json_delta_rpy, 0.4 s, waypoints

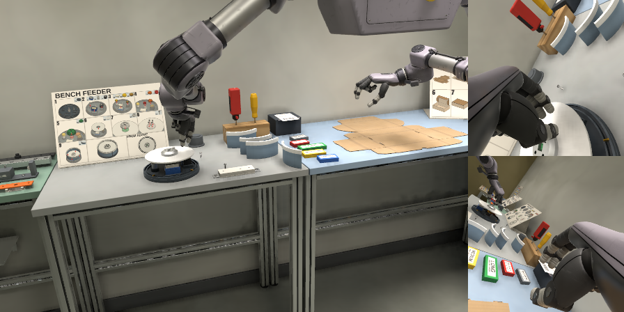R 430 -220 177, 25 51 -83, 37 74 56, 40, tips 15 19 124, 23 74 126, 5 75 125, -11 40 66, -27 38 60. L 389 479 114, 18 16 -97, -87 49 -8, 17, tips 15 -31 125, 22 -63 126, 5 -62 125, -11 -40 66, -27 -38 59. Base. Camera -885 591 503, 92 -20 -34, -23 -97 -6

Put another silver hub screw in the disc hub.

{"right": {"position": {"x": 0.3, "y": 0.1, "z": 0.1}, "thumb": {"thumb_x": -0.3, "thumb_y": -0.6, "thumb_z": 0.1}, "index": {"index_x": 0.1, "index_y": 0.1, "index_z": 0.0}, "middle": {"middle_x": 0.0, "middle_y": 0.4, "middle_z": 0.1}, "ring": {"ring_x": 0.0, "ring_y": 0.0, "ring_z": -0.6}, "little": {"little_x": 0.0, "little_y": 0.0, "little_z": 0.1}}, "left": {"position": {"x": -32.4, "y": -112.2, "z": -51.0}, "rotation": {"roll": 5.2, "pitch": -3.6, "yaw": -26.7}, "grip": 0.20, "thumb": {"thumb_x": 0.0, "thumb_y": 1.5, "thumb_z": 0.0}, "index": {"index_x": 0.0, "index_y": -1.5, "index_z": 0.0}, "middle": {"middle_x": 0.0, "middle_y": -1.5, "middle_z": 0.0}, "ring": {"ring_x": 0.0, "ring_y": 0.0, "ring_z": 0.2}, "little": {"little_x": 0.0, "little_y": 0.0, "little_z": 0.1}}, "base": {"forward": -0.1, "left": 0.2, "turn_left": 0.0}}
